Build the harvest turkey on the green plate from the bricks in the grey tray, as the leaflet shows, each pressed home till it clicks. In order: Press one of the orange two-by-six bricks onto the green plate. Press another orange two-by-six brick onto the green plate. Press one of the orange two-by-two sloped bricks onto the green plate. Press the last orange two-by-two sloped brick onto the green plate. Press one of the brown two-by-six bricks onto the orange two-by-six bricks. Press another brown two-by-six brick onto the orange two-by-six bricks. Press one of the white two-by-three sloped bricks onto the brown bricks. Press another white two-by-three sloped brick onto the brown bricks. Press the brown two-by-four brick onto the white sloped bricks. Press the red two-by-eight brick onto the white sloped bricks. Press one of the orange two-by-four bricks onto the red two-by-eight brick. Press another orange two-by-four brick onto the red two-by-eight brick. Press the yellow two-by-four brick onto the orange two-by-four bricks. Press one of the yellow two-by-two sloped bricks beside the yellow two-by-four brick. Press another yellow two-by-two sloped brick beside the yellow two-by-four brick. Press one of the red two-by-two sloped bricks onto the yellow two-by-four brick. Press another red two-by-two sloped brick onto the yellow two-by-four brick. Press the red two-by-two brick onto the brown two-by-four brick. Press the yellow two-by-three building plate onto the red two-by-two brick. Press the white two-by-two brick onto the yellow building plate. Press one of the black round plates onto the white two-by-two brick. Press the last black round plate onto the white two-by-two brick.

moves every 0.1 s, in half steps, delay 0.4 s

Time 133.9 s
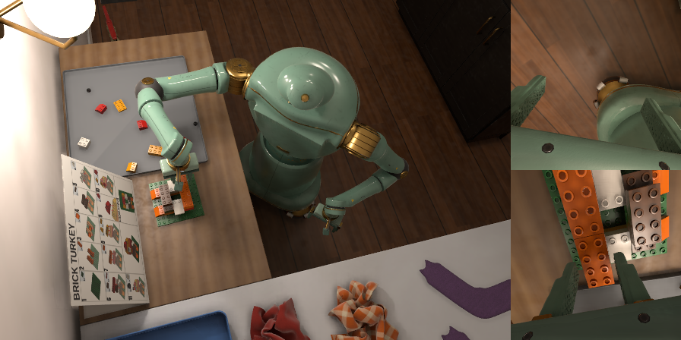C565 R471809380500600500405500468041e442777442 L616911376500600499413501549110e676842413

R451526569500440500500
R449528570502440499500
R451528569502440499500
R456530565501440502500
R464532553501448502500
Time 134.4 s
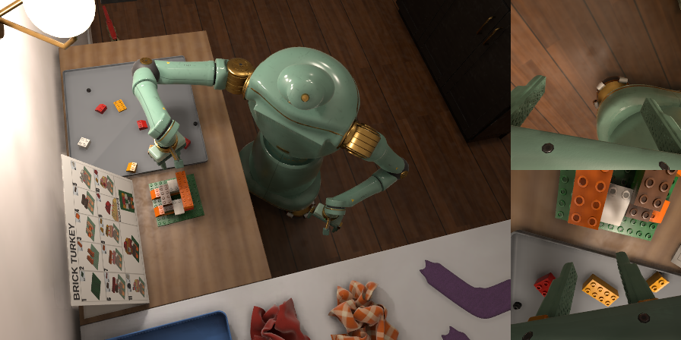C565 R458812397500600500436500423046e438776464 L616911376500600499413500549110e676842413

R475532538500460500500
R487520519500478500500
hold
hold
hold
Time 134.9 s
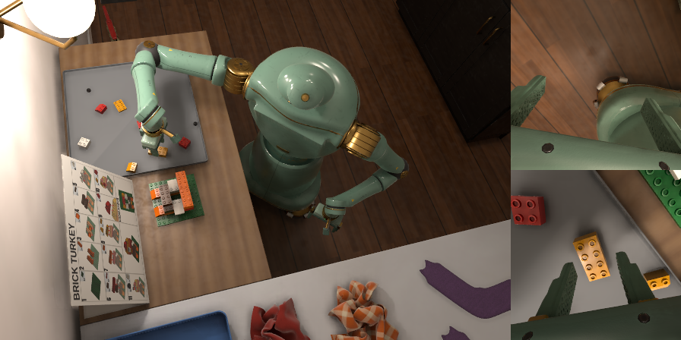C565 R447821413500600500482500402046e438780483 L616911376500600499413500549110e676842413

hold
R498510501
R497522500
R497530500
R500530500
R501522502
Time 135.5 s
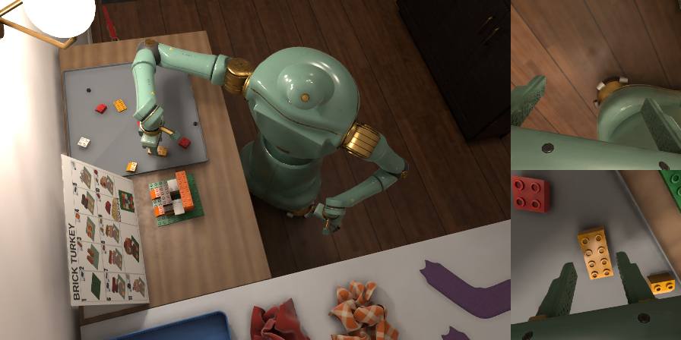C565 R446822413500600500484500401046e438781484 L616911376500600499413501549110e676842413

R501510502500500500460
R501504502500500500460
R500500500500500500469
hold
R500496500500502500500
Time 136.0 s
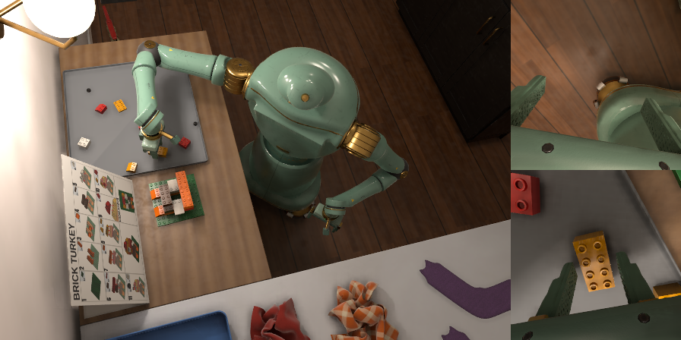C565 R446829413500600500484500401041e438783484 L616911376500600499413501549110e676842413

R500470500500510500500
R502440499500518500500
R502418487500532500500
R504410470500544500500
R508424445501548502500
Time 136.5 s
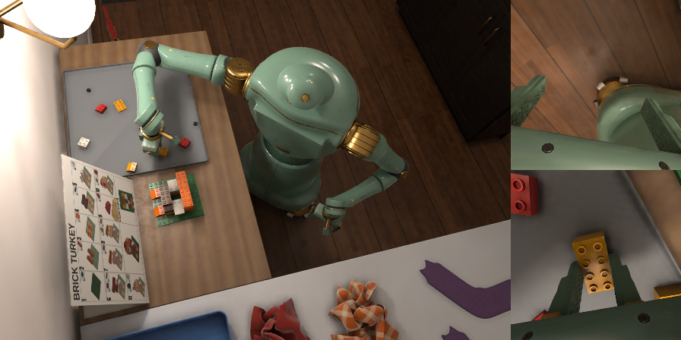C565 R446826413500600500481500402030e438782484 L615911376500600499413501549110e676842413

R511446421501548502500
R520470406500548500500
R528488404498548501500
R545496411498548501500
R563496420498548501500
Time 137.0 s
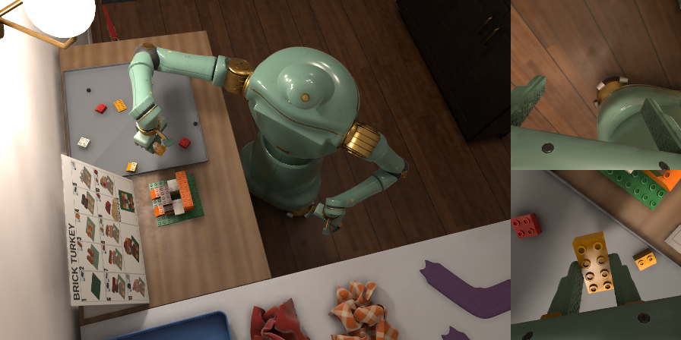C565 R447806401500600501445501417030e438774469 L616911376500600499413501549110e676842413

R579496432498548501500
R584498444497548500500
R571508457497540500500
R552518471500530500500
R529512485500516500500
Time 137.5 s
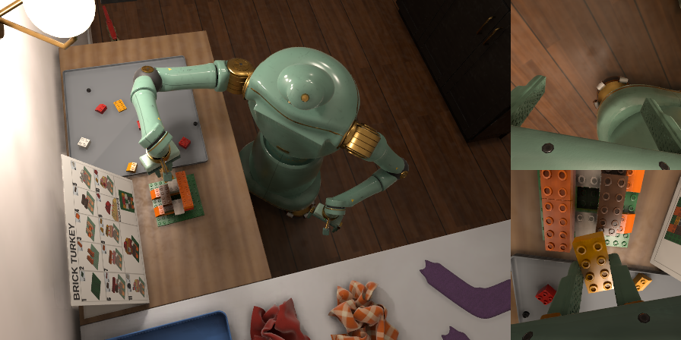C565 R461804378500600501413500451030e443772443 L616911376500600499413501549110e676842413

R510502496499506498500
hold
hold
R498508501500498500500
R498514501
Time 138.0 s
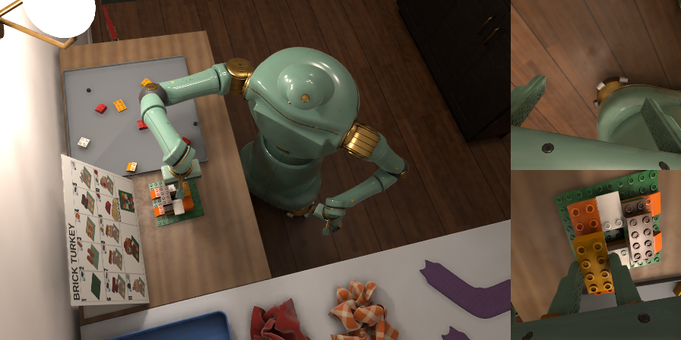C565 R473806371500600500404500473030e447775433 L616911376500600499413500549110e676842413

R498510501500498500500
R500504500
hold
R503502500
R501504502
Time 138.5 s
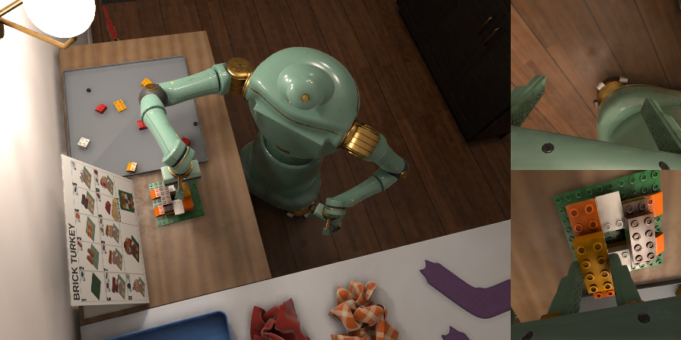C565 R473808371500600500404500472030e446776434 L616912376500600499413501549110e676842413

R501504504
R500504503
R500506500
R499510498
R499518498
R499526498
R499532498
hold
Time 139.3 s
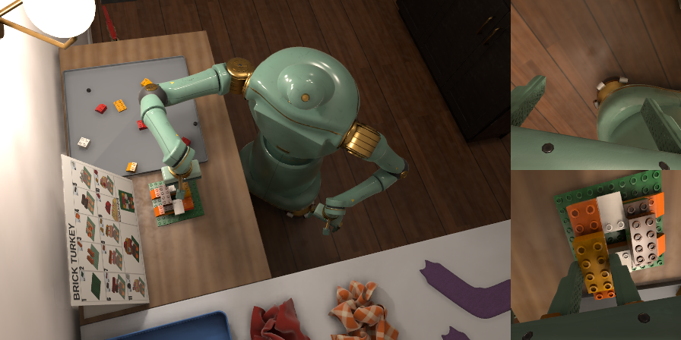C565 R473808371500600500404500472030e446777434 L616911376500600499413500549110e676842413

R497528500
hold
hold
R499514498
R499502498503500500515
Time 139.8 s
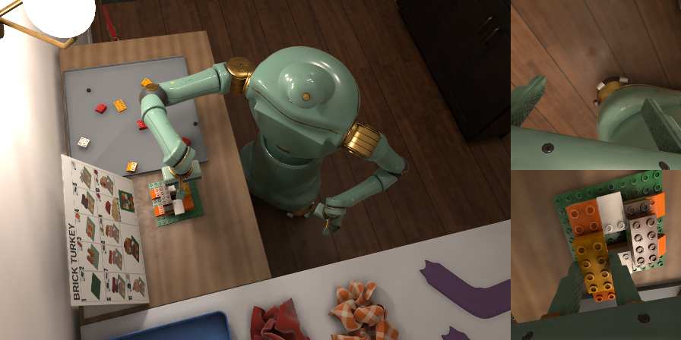C565 R473809371500600500404500472030e446777434 L616912376500600499413500549110e676842413

R500500500503500500511
R501496502500500500500
hold
R498494501500502500500
R498472501500508500500
R497448503500518500500
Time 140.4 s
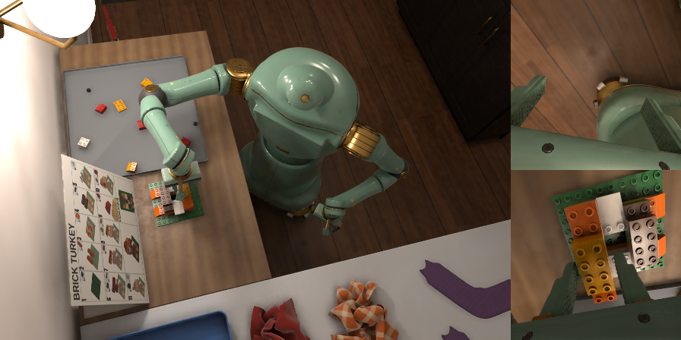C565 R473809371500600500404500472041e446777434 L616911376500600499413500549110e676842413

R481442506500538500500e505450512
R461454510500556500504e498460523
R445482516500564500500e489488528
R436510518500564500500e483508533
R435526519501564502500
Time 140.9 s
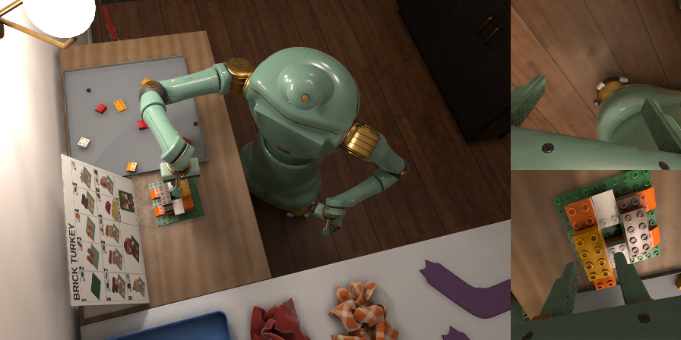C565 R471800372500600501401500488041e447770435 L616911376500600499413500549110e676842413

R435530522501564502500
R437530525500564500500e483516536
R440530528498564501500
R441530533500564503500
R444530536501564502500
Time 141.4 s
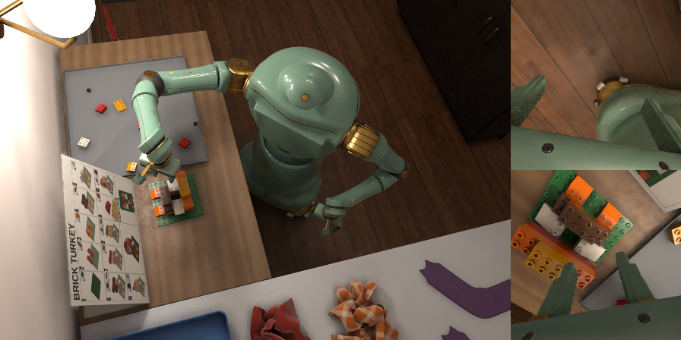C565 R454802377500600501412500547045e443771443 L616911376500600499413500549110e676842413

R445530540500564500500
R447530543500564500500
R451532545500562500500
R453534543501562502500
R460536537501558502500
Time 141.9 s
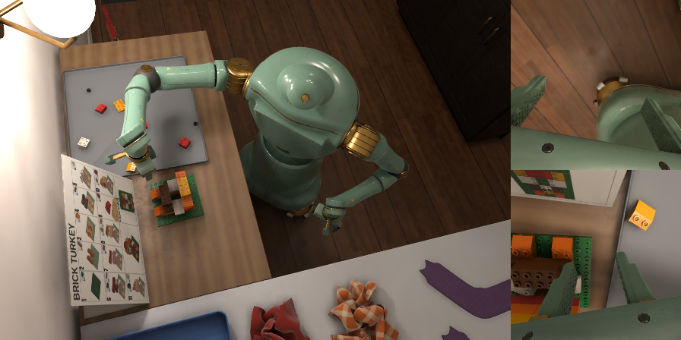C565 R438811386500600500456500590045e439778454 L616911376500600499413500549110e676842413

R470534526500548500500
R483522514500528500500
hold
hold
hold
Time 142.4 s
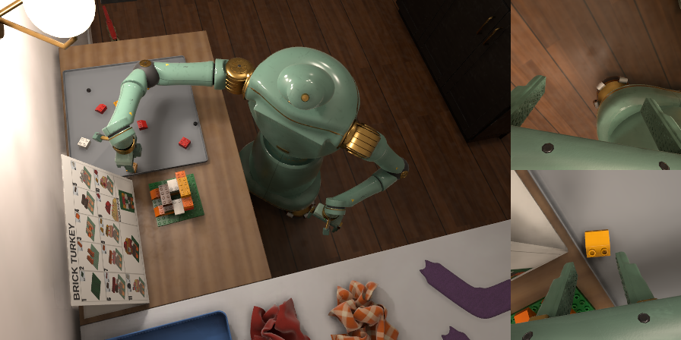C565 R426821396500600500511500599045e437785464 L616911376500600499413500549110e676842413

hold
hold
hold
R503498500
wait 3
R502510499500504500500
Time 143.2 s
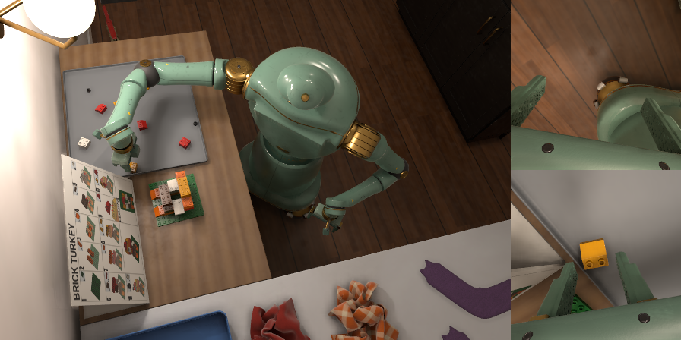C565 R426822397500600501514499599045e437785465 L616911376500600499413501549110e676842413

R502522496500506500500
R500526497
R501524502
R501516502
R500508500500500500460
R500502500500500500460
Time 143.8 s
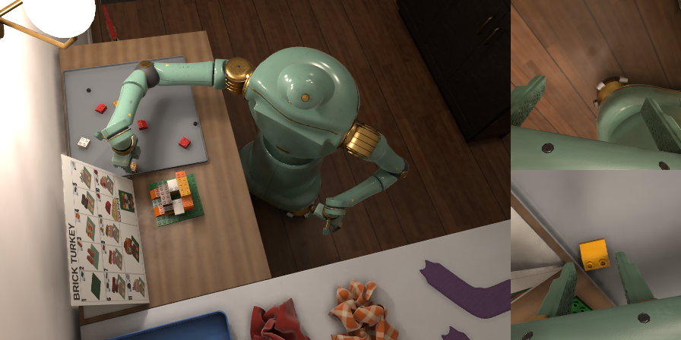C565 R426825396500600501517499599045e437787465 L616911376500600499413501549110e676842413

R501500502498500501460
R501500502498500501490
R500494500500498500490
R505472496500488500490
R512450490500474500500
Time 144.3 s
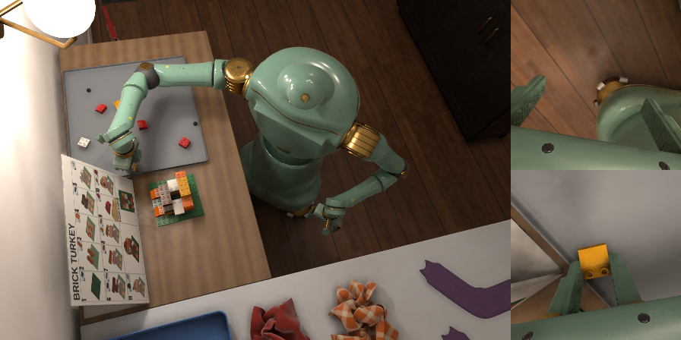C565 R426828396500600501517499599030e437789465 L616911376500600499413501549110e676842413

R527444474500456500500
R540450458500442500500
R548456448500436500500
R552460447500436500500
R555464447500436500500
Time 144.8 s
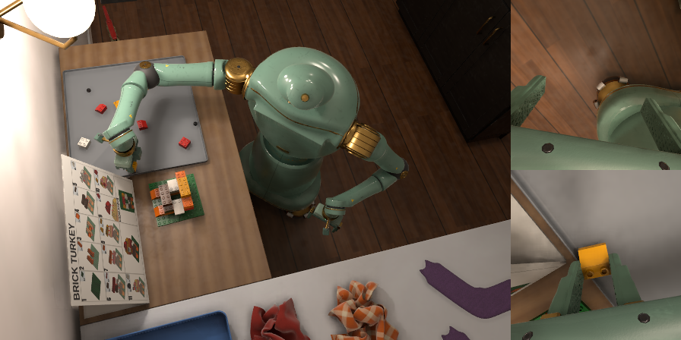C565 R428821394500600500503500600030e437784462 L616911376500600499413501549110e676842413

R556464449500436500500
R557464453499438498500
R560464456499438498500
R563464459500436500500
R565462462498436501500
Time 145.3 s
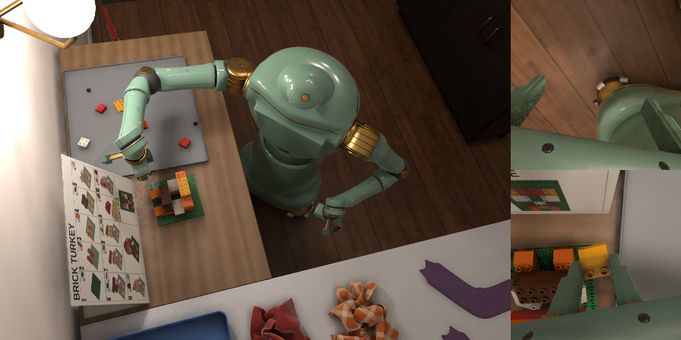C565 R442810380500600501444499583030e441774447 L616911376500600499413501549110e676842413

R569464467499436498500
R570466468499436498500
R570474468500436500500e533478456
R569484470500438500500e532488457
R551512477499446498500
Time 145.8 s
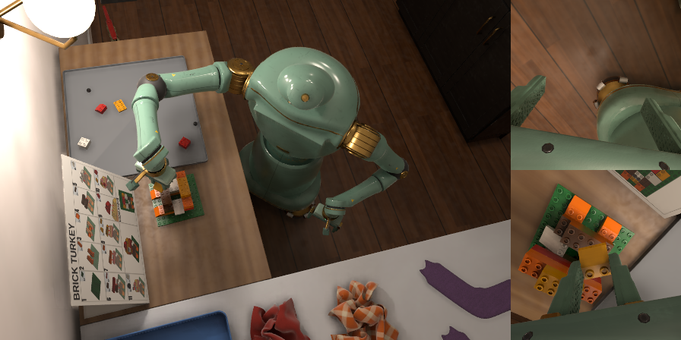C565 R459800368500600501407499536030e449765434 L616912376500600499413501549110e676842413

R529534488499454498500
R513528497499474498500
hold
R501498502500500500500
hold
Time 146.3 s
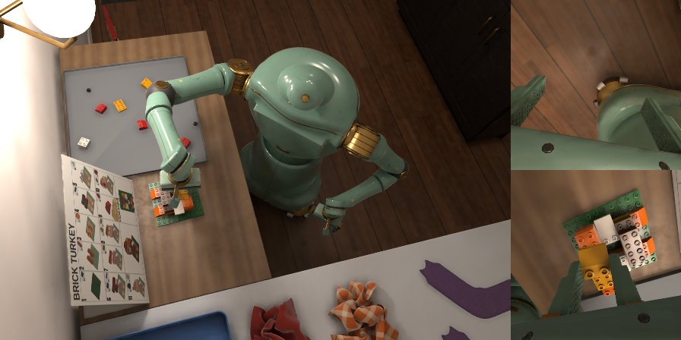C565 R476798360500600501402500480030e455764426 L616912376500600499413500549110e676842413

hold
R500506500
R503514500
R501522502500498500500
R500524503
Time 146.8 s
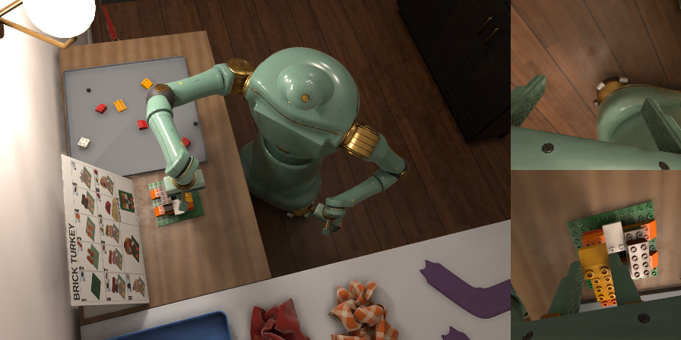C565 R477800360500600501404500472030e454764425 L616912376500600499413501549110e676842413

R500522503
R500518503
R498510501
hold
R501500502
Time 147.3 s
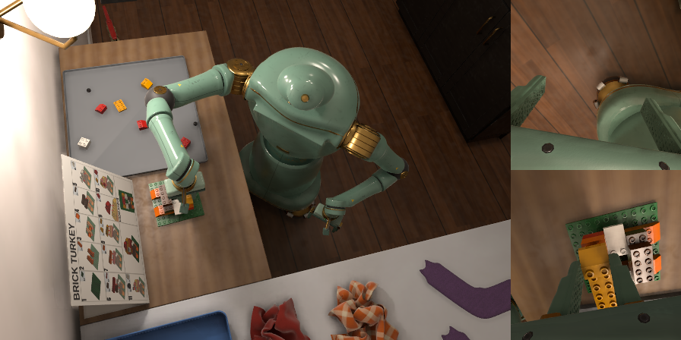C565 R477806360500600501404500471030e453768425 L616911376500600499413501549110e676842413

R503502503
hold
R500502500
R500508500
R498514501
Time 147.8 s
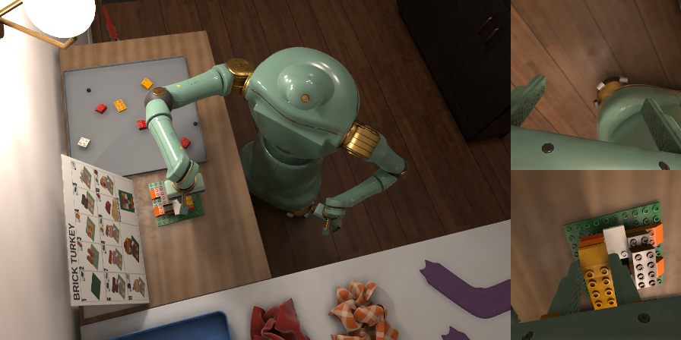C565 R477808360500600501404500471030e453769426 L616911376500600499413501549110e676842413

R498518501
R498522501
hold
hold
R500510500
R500500500502500499514
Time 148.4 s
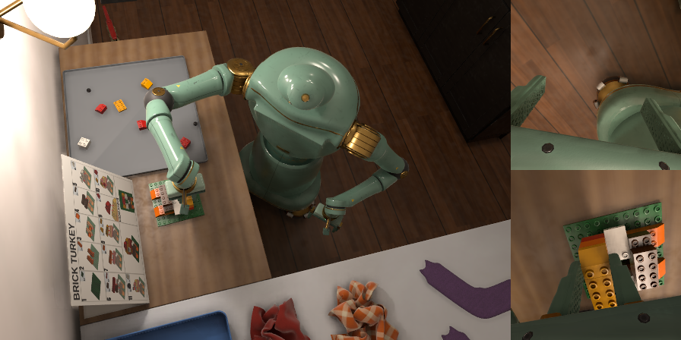C565 R477809360500600500404500471030e452770426 L616911376500600499413500549110e676842413

R498500501500500500511
R500498503
R501496502
R501492502500502500500
R500468503500508500500
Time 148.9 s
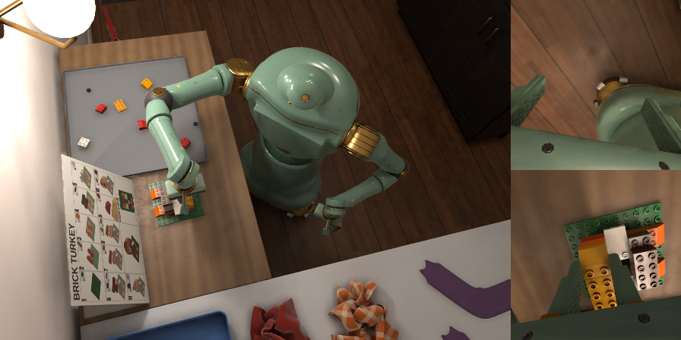C565 R477809360500600501404500471044e452770426 L616912376500600499413500549110e676842413

R498440510500518500500
R487438540500534500500
R475454572500546500506
R465482591502550499500
R462506599502552499500
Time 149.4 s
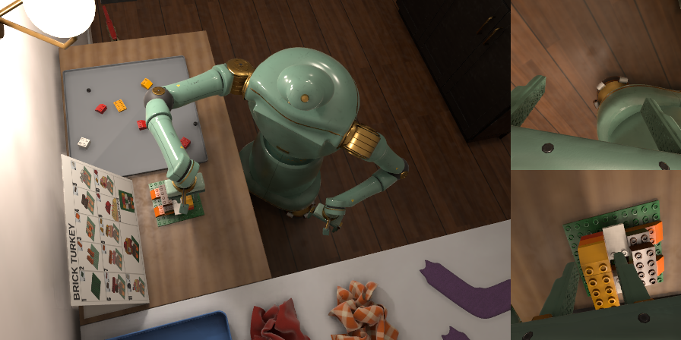C565 R476804361500600500403500476041e453765427 L616911376500600499413501549110e676842413

R461518602502552499500
R461520602503552500500
R461520602503552500500
R463520604502552499503
R463520604502552499500
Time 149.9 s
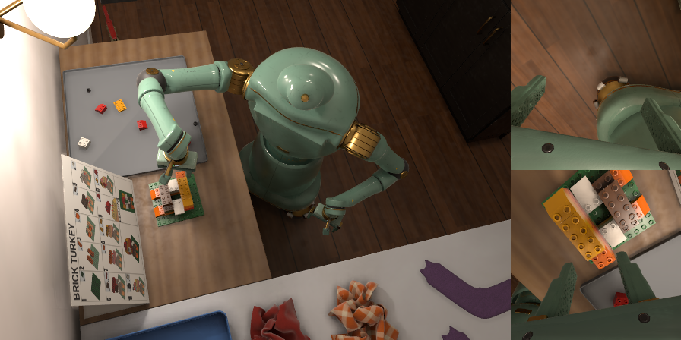C565 R468797382500600500402500520047e442767448 L616912376500600499413500549110e676842413

R461520602503552500496
R461522602503552500500
R463520604501552502500
R463520604501552502500
R463520601502552499500
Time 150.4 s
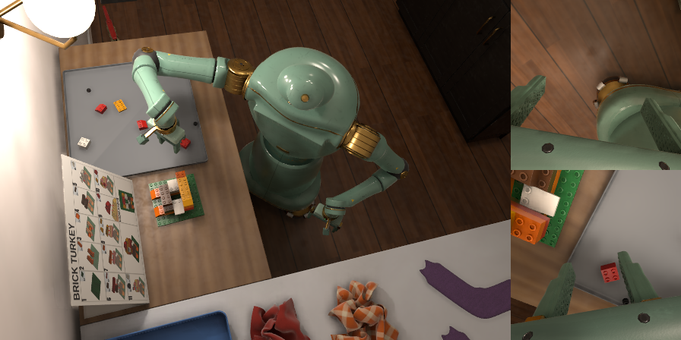C565 R458803410500600500423500564050e438776476 L616911376500600499413500549110e676842413

R463520601502552499500
R461520602503552500500
R463522604503552500500e560516594
R463522604503552500500e568498592
R463520604501552502500e575488583
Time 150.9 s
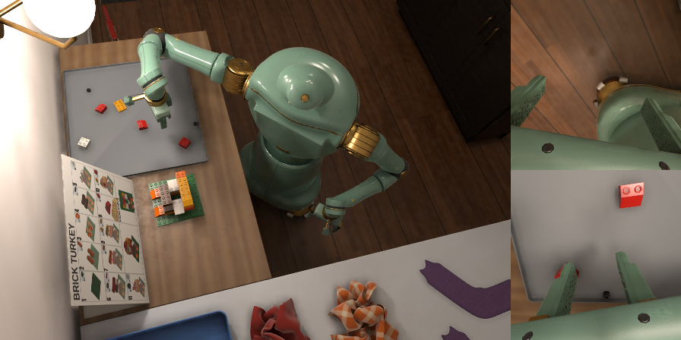C565 R447808437500600500463501593046e445785505 L616911376500600499413500549110e676842413

R460520601501552502500e576482572
R462518599501552502500e571484560
R464520599501550502500e562498547
R470528581501542502500
R477530556500532500500
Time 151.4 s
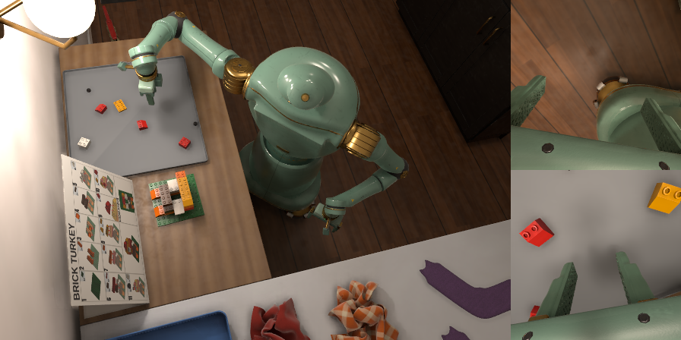C565 R437814465500600500512500599046e464785529 L616912376500600499413500549110e676842413

R489520530500518500500
R498506510501506502500
hold
R500498500
R500500500
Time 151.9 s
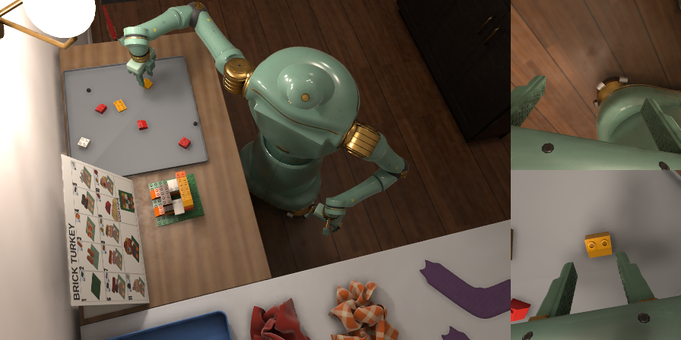C565 R429821486501600500549500587046e475787537 L616911376500600499413500549110e676842413

R500510500
R500520497
R500528497
R500530500
R501522502
